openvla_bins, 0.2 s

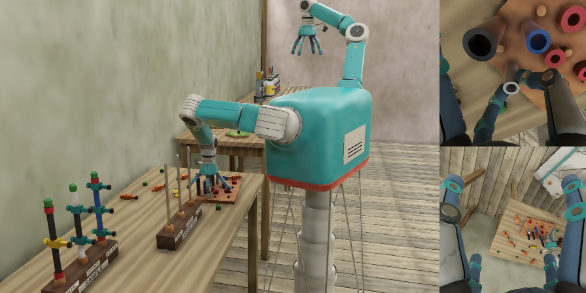R 416 -452 1937, 2 96 28, -63 23 -75, 126, tips 0 -73 123, 72 0 123, 0 72 123, -72 0 123. L -46 188 1769, 2 96 28, 12 -28 95, 12, tips 0 13 122, 92 0 112, 0 -13 123, -90 0 114. Base. Camera 728, -2 -96 -28

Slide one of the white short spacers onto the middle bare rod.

128 128 128 128 128 128 255 128 128 128 128 128 128 128 128 128 128 128 128 127 107 121 128 128 128 0 128 128 128 125 128 130 128 128 128 130 128 129 128 128 128
